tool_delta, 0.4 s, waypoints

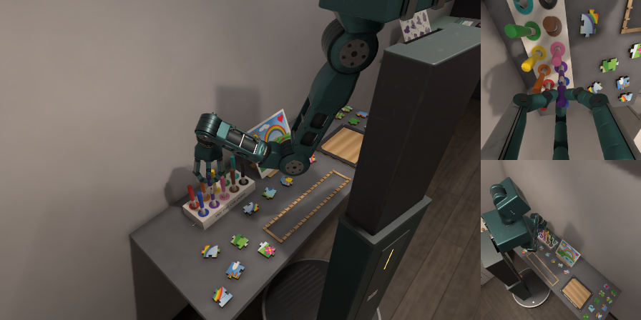R -153 696 748, -12 99 -10, 11 -9 -99, 11, tips 0 -13 152, 13 7 152, -11 6 152. Base. Camera 873, -4 64 77, 100 7 0

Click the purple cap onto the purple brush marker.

R502500503501499500496t501523486i473480478m524487483 B500500500
